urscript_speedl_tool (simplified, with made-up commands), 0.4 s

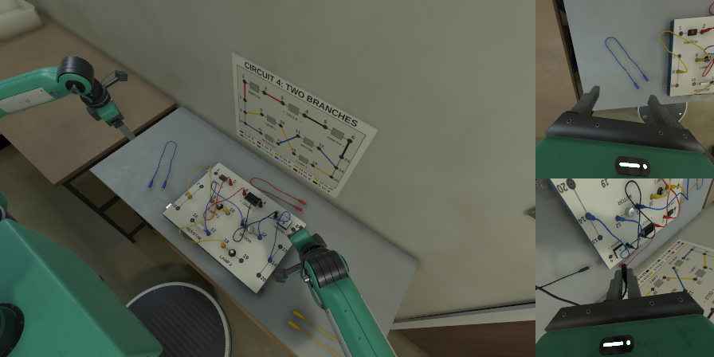R 128 707 250, -14 77 62, -59 -57 58, 10. L -430 643 588, 14 98 11, 61 0 -79, 90. Base. Camera 898, 5 84 53, 100 -6 0

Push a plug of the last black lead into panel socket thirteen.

right: speedl(in_tool([0.032, 0.009, 0.041, 0.21, 0.06, -1.13]), a=5)
right: rq_move(254)
left: speedl(in_tool([-0.001, -0.001, 0.000, 0.00, 0.00, 0.00]), a=5)
left: rq_move(45)
set_base([0.000, 0.000, 0.000])
